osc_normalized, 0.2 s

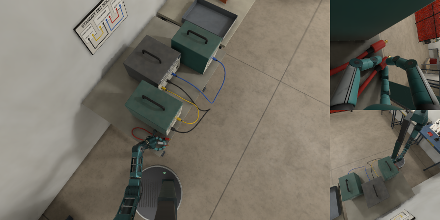R -96 -438 819, -81 5 -58, -24 88 41, 15, tips 0 -18 151, 10 6 148, -16 9 152. Base. Camera -133 -327 2102, 3 -29 -96, -100 0 -3

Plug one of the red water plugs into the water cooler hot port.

[0.000, 0.003, 0.005, 0.000, 0.000, 0.000, 0.99, 0.000, 0.000, 0.000, 0.014, 0.005, 0.012, 0.000, 0.000, 0.000, 0.000, 0.000, 0.000]
